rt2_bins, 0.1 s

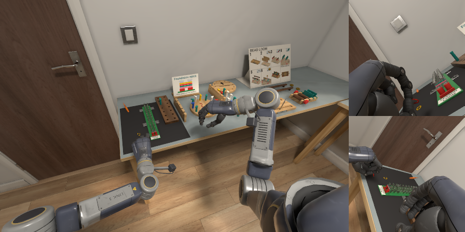R 493 -293 172, 22 27 -94, 60 72 35, 14, tips 15 32 124, 21 62 126, 3 62 125, -13 62 122, -27 64 110. L 590 -37 41, 81 -4 -59, -59 4 -81, 0, tips 20 -41 107, 23 -51 109, 6 -44 68, -10 -40 60, -21 -40 54. Base. Camera 114 -28 596, 72 -24 -65, -32 -95 0

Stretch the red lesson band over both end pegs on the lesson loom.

0 128 128 128 128 128 128 217 128 128 128 128 128 128 128 128 128 128 128 128 128 128 128 135 122 130 129 141 122 255 128 128 128 128 128 128 128 128 127 128 128 128 128 128 128 128 128 128
